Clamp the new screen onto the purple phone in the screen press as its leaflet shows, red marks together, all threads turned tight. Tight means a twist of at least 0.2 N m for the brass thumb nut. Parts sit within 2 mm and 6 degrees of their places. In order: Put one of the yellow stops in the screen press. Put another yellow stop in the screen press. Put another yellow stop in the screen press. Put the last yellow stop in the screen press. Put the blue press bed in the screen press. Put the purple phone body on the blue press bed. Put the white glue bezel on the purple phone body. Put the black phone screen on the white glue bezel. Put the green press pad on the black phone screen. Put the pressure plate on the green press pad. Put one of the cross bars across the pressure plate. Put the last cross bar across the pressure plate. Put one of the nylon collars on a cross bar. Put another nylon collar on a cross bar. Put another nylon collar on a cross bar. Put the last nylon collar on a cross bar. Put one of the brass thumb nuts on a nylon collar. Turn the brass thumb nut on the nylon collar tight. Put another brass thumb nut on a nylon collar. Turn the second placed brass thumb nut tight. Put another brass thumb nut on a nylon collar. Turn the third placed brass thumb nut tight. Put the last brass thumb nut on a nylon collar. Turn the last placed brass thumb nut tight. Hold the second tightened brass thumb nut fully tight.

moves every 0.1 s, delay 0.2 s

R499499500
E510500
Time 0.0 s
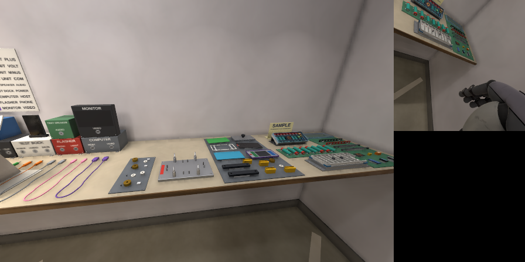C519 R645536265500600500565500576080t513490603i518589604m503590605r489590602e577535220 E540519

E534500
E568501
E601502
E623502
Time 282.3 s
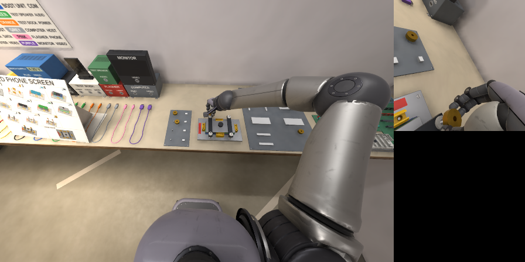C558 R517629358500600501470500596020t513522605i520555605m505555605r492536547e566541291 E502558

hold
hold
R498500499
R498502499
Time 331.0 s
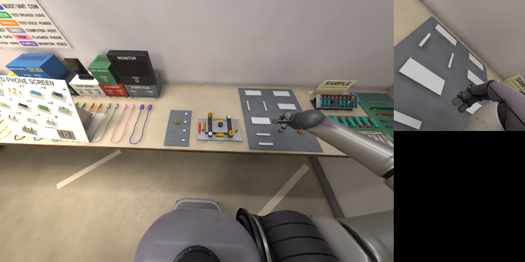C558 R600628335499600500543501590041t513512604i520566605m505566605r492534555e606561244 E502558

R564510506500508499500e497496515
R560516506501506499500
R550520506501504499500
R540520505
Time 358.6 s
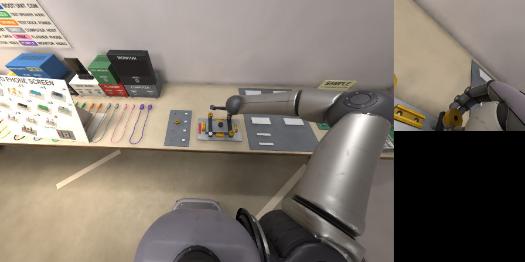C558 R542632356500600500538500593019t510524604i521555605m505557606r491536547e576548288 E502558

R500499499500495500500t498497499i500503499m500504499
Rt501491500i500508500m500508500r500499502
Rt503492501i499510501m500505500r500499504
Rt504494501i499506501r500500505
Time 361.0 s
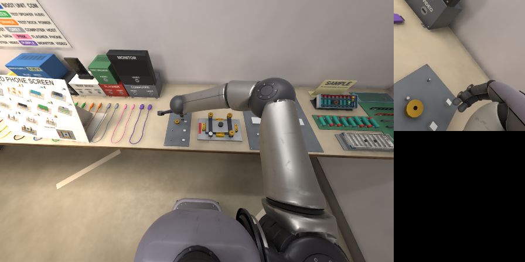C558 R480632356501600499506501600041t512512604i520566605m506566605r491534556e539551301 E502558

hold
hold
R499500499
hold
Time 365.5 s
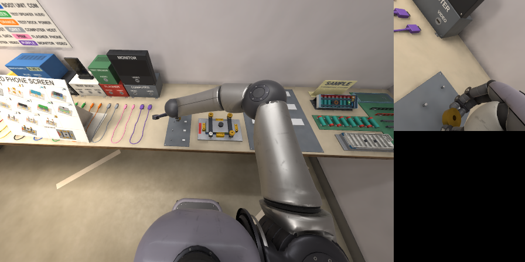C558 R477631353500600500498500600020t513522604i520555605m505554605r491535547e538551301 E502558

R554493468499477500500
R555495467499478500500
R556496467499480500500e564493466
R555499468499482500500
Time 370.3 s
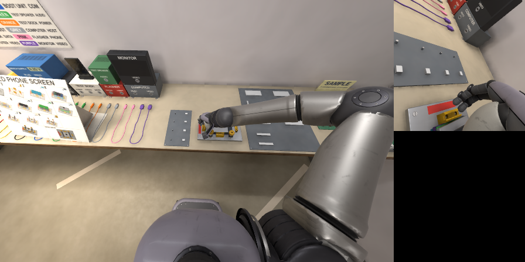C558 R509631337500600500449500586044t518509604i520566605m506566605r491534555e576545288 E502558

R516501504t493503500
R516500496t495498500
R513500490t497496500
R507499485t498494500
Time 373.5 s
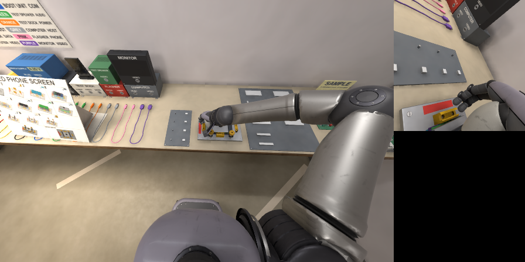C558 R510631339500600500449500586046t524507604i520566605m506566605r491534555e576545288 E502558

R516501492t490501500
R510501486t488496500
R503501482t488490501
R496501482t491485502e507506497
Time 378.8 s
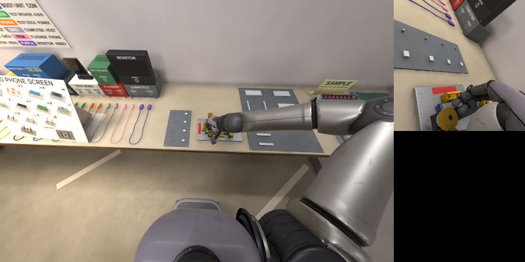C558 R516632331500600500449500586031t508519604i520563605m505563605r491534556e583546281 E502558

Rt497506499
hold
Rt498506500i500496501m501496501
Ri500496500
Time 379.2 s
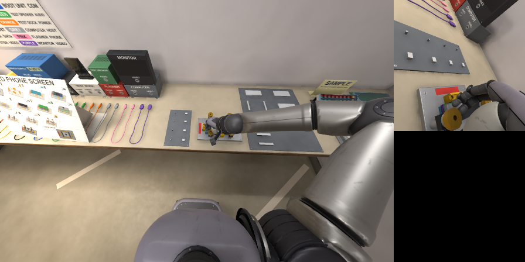C558 R516633331500600500449500586037t515513605i520563605m505563605r491534556e583546282 E502558

R499499499t499504500i500495500m500495500
Rt500505500i500494500m500494500
Rt500505500m500494500
R499500499t500504500i500495500m500499500
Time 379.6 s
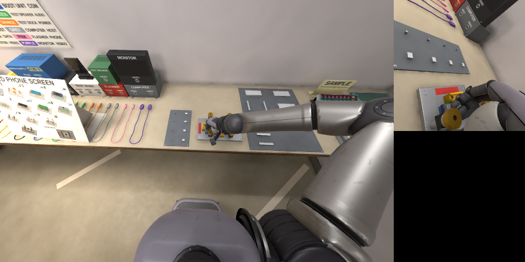C558 R516632331500600500449500586028t513518605i520559605m506559606r491534556e583546282 E502558

Rt500501500i500498500m500498499
Rt501510497i499494498m500494497r500500499
Rt502519494i498490497m499489496r500500497
Rt502524492i498487496m499487495
Rt501516495i499491497m500491497
Rr500500498
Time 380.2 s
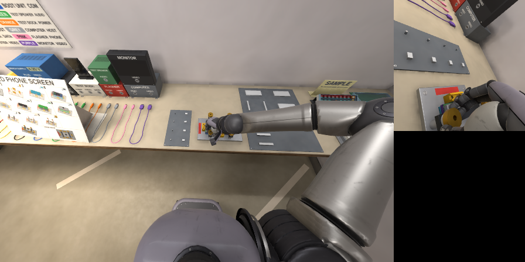C558 R516633331500600500449500586020t513523604i520555605m505555605r491534555e583547282 E502558

Rr500500498
Rt501519494i498490497m500490496r500500498
R499499499500508500500t501516495i498491497m499491496r500500498
R499499499500521500500r500500498e500511505
R499499499500535500500t501517494i499490497r500501498
R499499499500543500500t502516495i499491498m500491497r500501498
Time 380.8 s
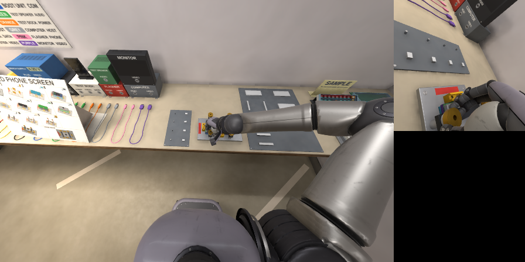C558 R516633331500600500450500587019t513523604i520555605m505555605r492534551e583547282 E502558

R499499499501539500500t504517494i498491497m500490496
R500499499501526500500t506519494i498490497m500488496r500501499
Rt509522492i497489496m499487494r500501499
R501499499t511523492m499486494
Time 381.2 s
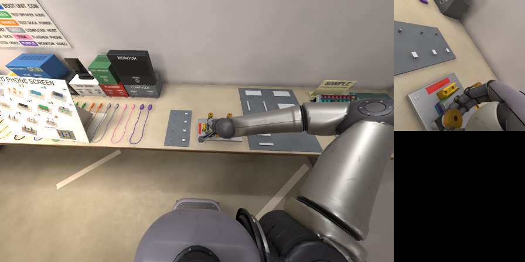C558 R516633331500600500488500599018t508524604i521554605m505556605r491535548e581550286 E502558

Rr500501499
Rt512523492i498489496
R501499499500502500500
R501499499499510500500
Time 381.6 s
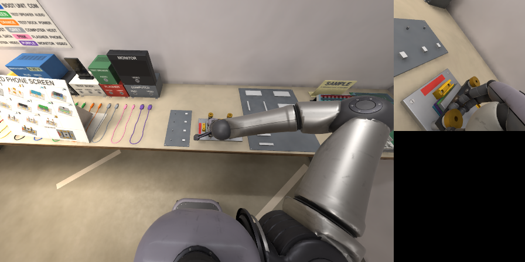C558 R516633331500600500498499600018t507524603i520553605m505556605r491536547e579551287 E502558

R500499499499518500500e490503508
R500499499500517499500t513523491i497488496
R500499499500512499500
hold
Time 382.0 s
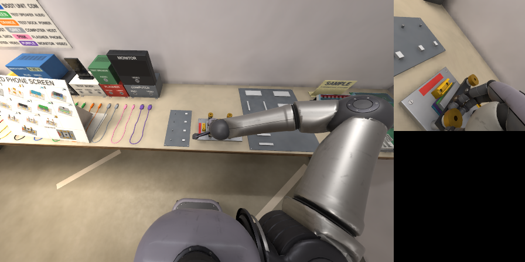C558 R515633331499600500506500600018t508524604i521553605m505556605r491537547e578551288 E502558

hold
R501499499500501500500t514523491
hold
hold
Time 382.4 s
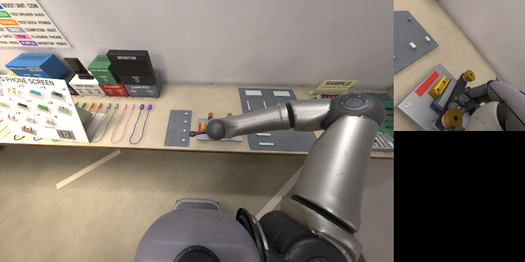C558 R515633331500600500516500599018t508524604i522553605m505556605r491537547e576551290 E502558

R500499499500487500500
R500499499500475500500t510518494i497490497m500489496
R500499499500474500500t503506499i499497499m500496499
R500499499500481500500t498499500i500501500m500501500
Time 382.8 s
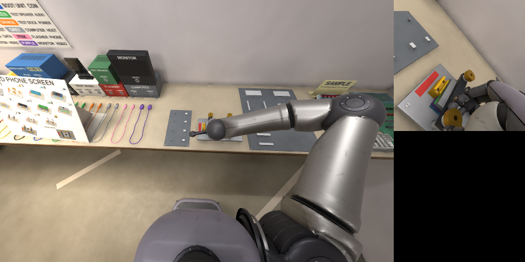C558 R516633331500600500513500599018t510524604i522553605m505556605r491537547e576551289 E502558

R499499499500489500500t497498500i500501500m500503500
R499500499500494500500t498497500i500502500m500504500
Rt499496500i500503500m500504500
Rt501492500i500509500m500507500r500499504
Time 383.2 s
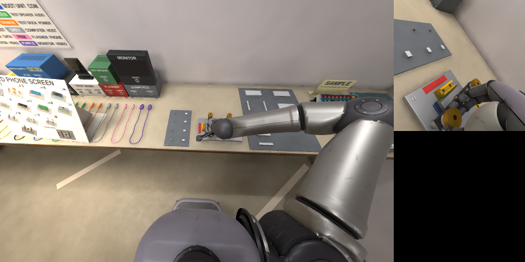C558 R516633331500600500489500599022t511522604i522556606m505557606r491537547e580550286 E502558

R499499500t502494500i499508500m500505500r500497505
Ri498505500r500498505
Rr500499504
Rr500500504
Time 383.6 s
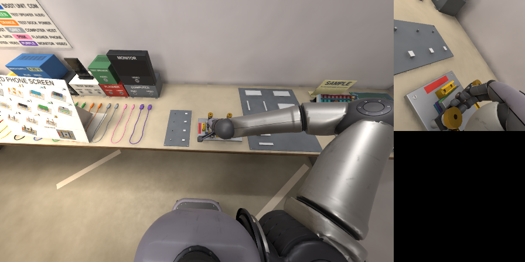C558 R516633331500600500487500599036t511515604i522563606m505564606r492535550e581550286 E502558

hold
hold
R498499500
hold
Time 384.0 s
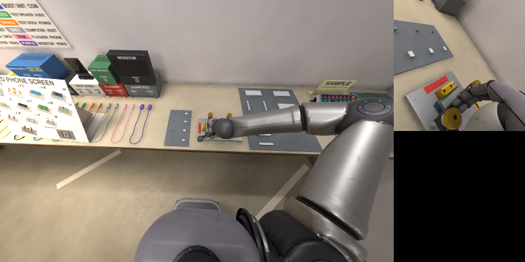C558 R516633331500600500487500599038t512514604i520565606m505565606r492534555e581550286 E502558

hold
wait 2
R502489499
R507479499500499500500e511491487
R522479498500496500500e523492475
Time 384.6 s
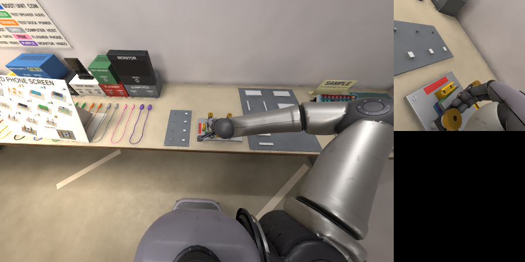C558 R516632331500600500487500599038t512514604i520565606m505565606r492534555e581550286 E502558

R537486498500494499500e534498465
R549494497500492499500
R553499497500492500500
R548504497500492500500
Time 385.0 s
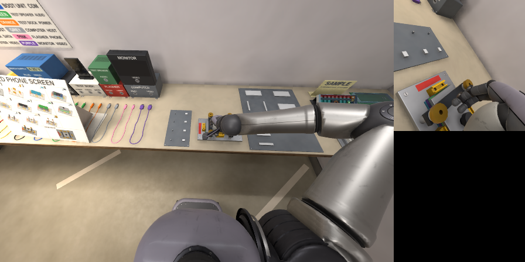C558 R521627331500600500484500599038t512514604i520565606m505565606r492534555e586548279 E502558

R540509498500494500500
R525514499500496500500
R513517499
R504514500
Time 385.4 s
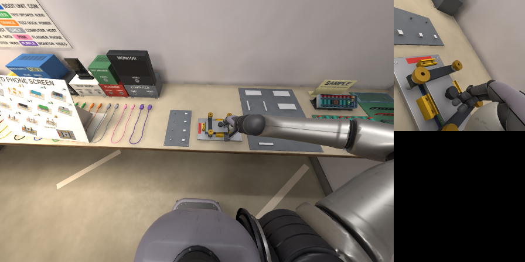C558 R537628330500600500475500597038t512514604i520565606m505565606r492534555e597551266 E502558

hold
hold
hold
hold
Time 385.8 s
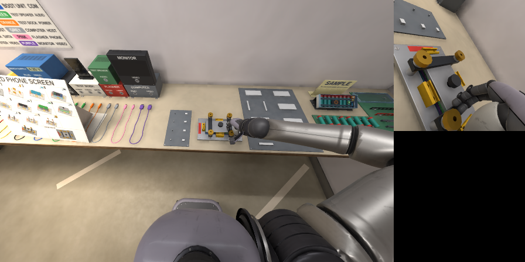C558 R540632330500600500474500596038t512514604i520565606m505565606r492534555e598553265 E502558

R499499499t501505501i500494500m500494500
hold
Rt501505500i500494500m500494500
Rt500506500i500494500m500494500
Rt500506500i500494500m500494500
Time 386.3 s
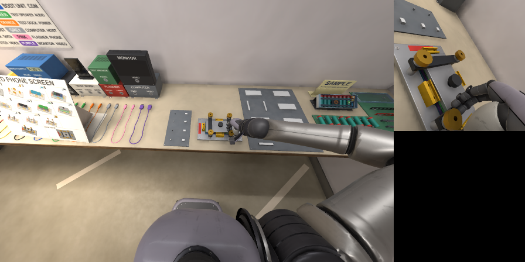C558 R540633330500600500474500596030t512517605i520561606m505560606r492534555e598553265 E502558

R499499499500502500500t500505500i500494500m500496500
R499499499500514500500t500505499i500497499m500497499
R499500499500528500500t501514495i499493497m500492496r500500498e495505512
R499500499500540499500t502523491i498488495m500488494
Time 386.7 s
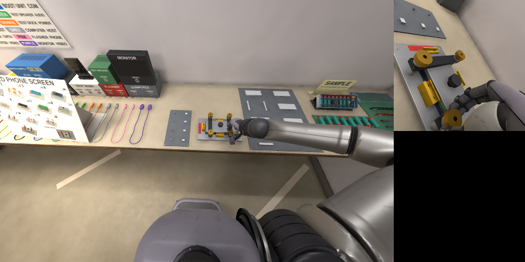C558 R540632330500600500474500597022t513521605i520555606m505556606r492534555e598553265 E502558

R499499500500543499500t503518494i498491497m500489495r500500498
R500499500500533499500t504519494i498491497m499488495r500500498
Rt506521493i498490497m499486494r500500498
Rt507524491i498489496m498485493r500500498
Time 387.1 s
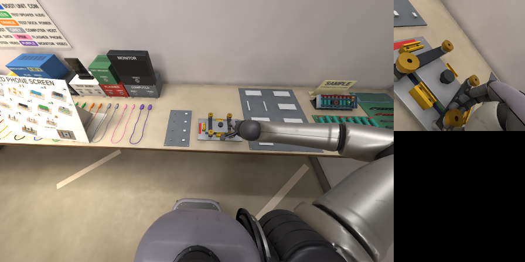C558 R540633329500600500508500600019t510524604i521554605m506557606r492534553e596554270 E502558

R502499499500503500500t508524491i498490497r500500498
Rr500500498
Rt509524491r500500498
R500499499500508500500
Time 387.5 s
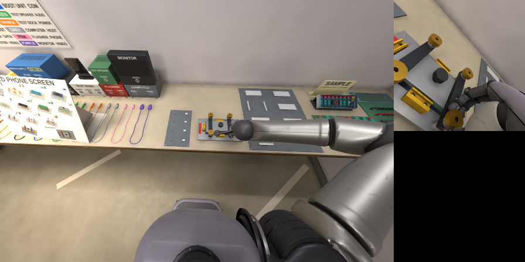C558 R540633329500600500524500597018t509524604i521553605m505557605r492534551e593553273 E502558

R500499499500521500500i497488496m500486495r500501498
R500499499500526500500e486501517
R500499499500520499500
R500499499500511499500
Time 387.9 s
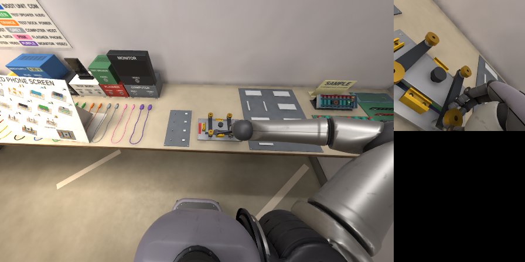C558 R540633329500600500531500595018t511524604i521554605m504556605r492534549e592553275 E502558

Rt509523491m500486494r500501499
hold
hold
R501499499500487500500
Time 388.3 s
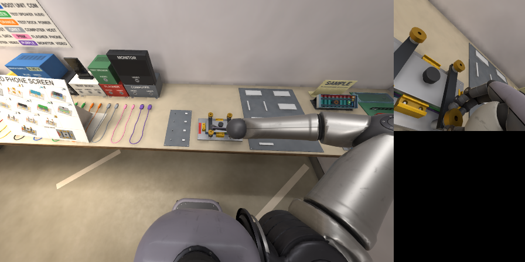C558 R540632329500600500547500588018t510524604i521553605m504556605r492535548e589553278 E502558

R501499499500475500500t508518494i498491497m500489496
R501499499500473500500t503506499i499497499m500496499
R500499499500480500500t499500500i500501500m500501500
R499499499500489500500t497498500i500502500m500503500
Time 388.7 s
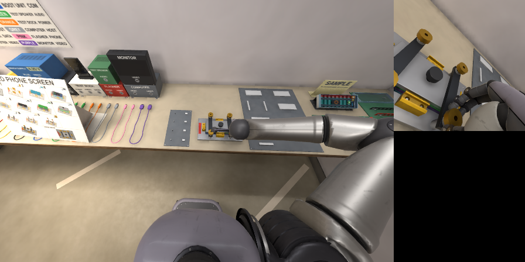C558 R541632329500600500534500594018t512524604i521554605m505556605r491536547e591553276 E502558

R499499499500494500500t497497500i500502500m500504500
Rt498496500i500503500m500505500
R499499499500498500500t500492500i499509500m500507500r500499504
Rt502494500i499508500r500498505
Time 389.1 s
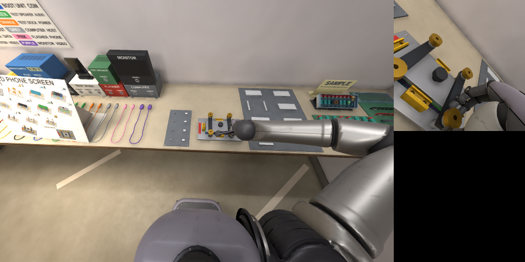C558 R540632329500600500521500598025t510521604i521557605m505559606r491536547e594553273 E502558

Ri499505500m501503500r500498506
Rr500499504
R499500500r500500503
R499500500500491500500t501504500i500498500m500498500r500500502
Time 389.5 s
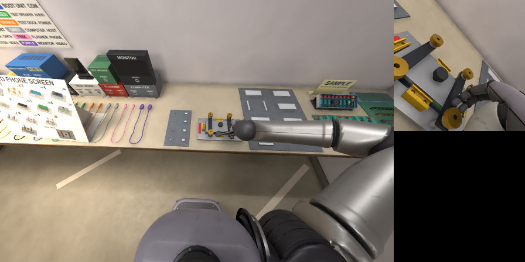C558 R540632329500600500520500598038t512514604i520565605m505565606r492534553e594553272 E502558

R499500500500474500500t501509499i499496499m500496499r500500501
R499499500500467500500t501503500i500498500m500498500r500500501e515503478
R499499500501474500500t500498500
hold
